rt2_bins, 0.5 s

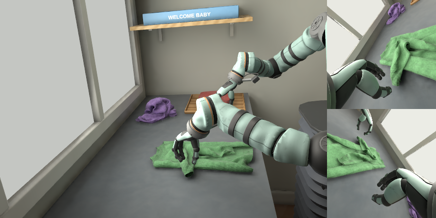R 445 -130 892, 1 0 -100, 91 42 1, 22, tips 13 22 104, 18 57 106, 3 56 105. L 555 204 853, 0 0 -100, -87 49 1, 29, tips 13 -19 104, 18 -61 105, 4 -61 105. Base. Camera 438 987 1290, 21 -92 -32, -98 -19 -9

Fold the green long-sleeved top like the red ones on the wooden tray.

0 128 128 128 128 128 128 184 128 128 128 128 128 128 128 128 128 137 117 97 128 129 126 161 128 128 128 128 128 128 128 128 128 128 128 128
